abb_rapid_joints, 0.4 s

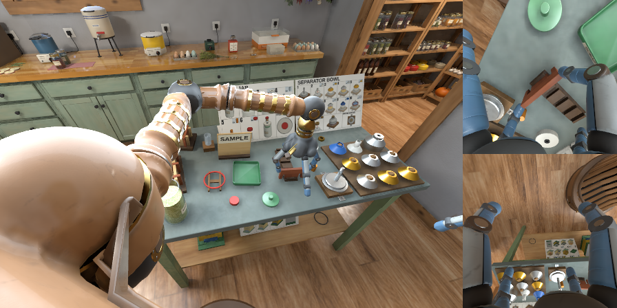R joints 62 78 -67 117 90 -115 -38, 584 -345 230, 0 0 -100, 0 100 0, 195, tips 0 -110 179, 109 0 179, 0 109 179, -109 0 179. L joints 41 89 -96 98 91 -84 9, 695 166 70, -5 -4 -100, -67 75 0, 108, tips 0 63 179, 146 0 158, 0 -65 179, -146 0 158. Torso joints 295. Base. Head 37 44. Camera 103 49 684, 57 44 -70, 61 -79 0
T_ROB_R: MoveAbsJ [62.5,78.4,-67.2,117.3,89.6,-115.3,-37.7], vmax, fine, tool0;
T_ROB_R: g_MoveTo 195.4;
T_ROB_R: Set_thumb [0.0,-109.6,178.9];
T_ROB_R: Set_index [109.4,0.0,179.0];
T_ROB_R: Set_middle [0.0,109.4,179.0];
T_ROB_R: Set_ring [-109.4,0.0,179.0];
T_ROB_L: MoveAbsJ [40.6,88.6,-96.0,97.8,90.9,-83.8,8.8], vmax, fine, tool0;
T_ROB_L: g_MoveTo 108.4;
T_ROB_L: Set_thumb [0.0,63.4,178.8];
T_ROB_L: Set_index [145.9,0.0,157.6];
T_ROB_L: Set_middle [0.0,-64.6,178.8];
T_ROB_L: Set_ring [-145.7,-0.2,157.9];
Set_torso [295.4];
Set_base [0.0,0.0,0.0];
Set_head [37.4,44.0];

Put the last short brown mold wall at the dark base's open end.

T_ROB_R: MoveAbsJ [62.6,78.2,-67.5,117.4,89.3,-115.2,-37.7], vmax, fine, tool0;
T_ROB_L: MoveAbsJ [40.6,89.1,-95.6,97.9,91.5,-84.1,8.9], vmax, fine, tool0;
T_ROB_L: g_MoveTo 91.1;
T_ROB_L: Set_thumb [0.0,41.8,174.0];
T_ROB_L: Set_index [136.7,0.0,164.6];
T_ROB_L: Set_middle [0.0,-33.0,170.9];
T_ROB_L: Set_ring [-136.1,-0.3,166.4];
Set_torso [298.6];
Set_base [0.1,0.0,0.0];
